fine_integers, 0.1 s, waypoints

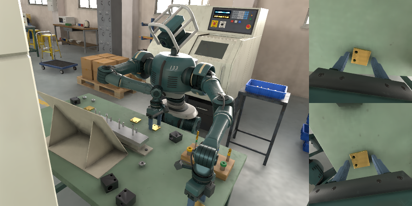R 246 41 20, 0 0 -100, 100 -6 0, 66. L 592 462 20, -1 0 -100, -99 16 1, 66. Base. Camera 1121 612 631, -76 -51 -41, -57 82 6
24643,4113,1994,22909,21481,6,6610,59250,46232,1968,20321,-23932,-93,6560,0,0,0

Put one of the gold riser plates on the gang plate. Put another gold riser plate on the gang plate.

24586,4151,1336,22894,21493,40,6610,59296,46256,1454,20178,-24083,-40,6560,-62,-12,1
